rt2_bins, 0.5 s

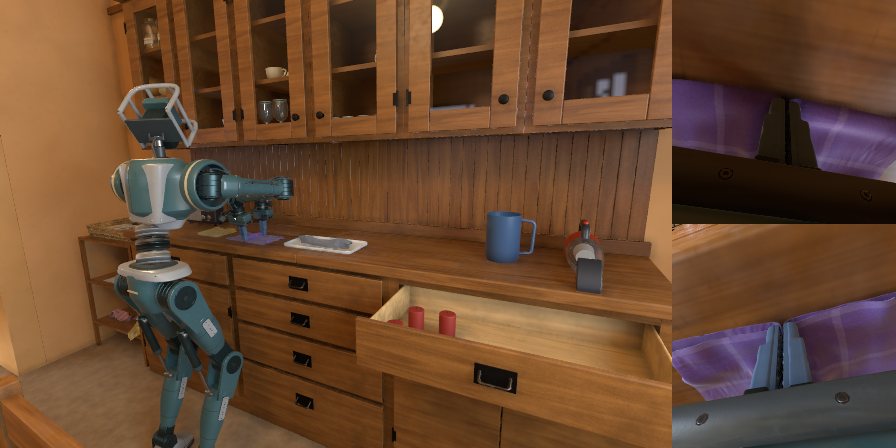R 407 -16 205, 22 -1 -97, 5 100 0, 2. L 535 -19 204, 1 0 -100, -5 -100 0, 2. Base. Camera -830 -1259 599, 84 50 -20, 51 -86 -3

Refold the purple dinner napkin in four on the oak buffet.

0 128 125 165 126 127 128 252 128 124 165 127 129 128 249 128 128 128
